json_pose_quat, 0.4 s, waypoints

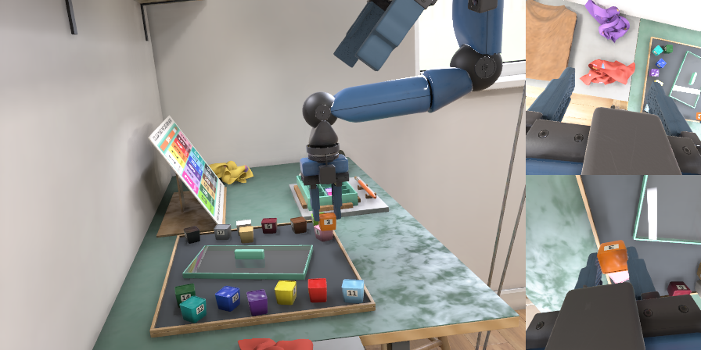R 379 -297 94, 1 0 -100, 98 -22 1, 35. L 495 132 438, 63 -13 -77, -20 -98 0, 94. Camera 750 650 457, -24 -94 -25, -96 27 -10
{"right": {"position": [0.379, -0.297, 0.094], "rotation": [0.004, 0.781, 0.625, 0.005], "gripper": 0.035}, "left": {"position": [0.495, 0.132, 0.438], "rotation": [0.034, 0.935, -0.094, 0.340], "gripper": 0.094}}

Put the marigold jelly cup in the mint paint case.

{"right": {"position": [0.349, -0.391, 0.107], "rotation": [0.000, 0.900, 0.435, 0.001], "gripper": 0.025}}
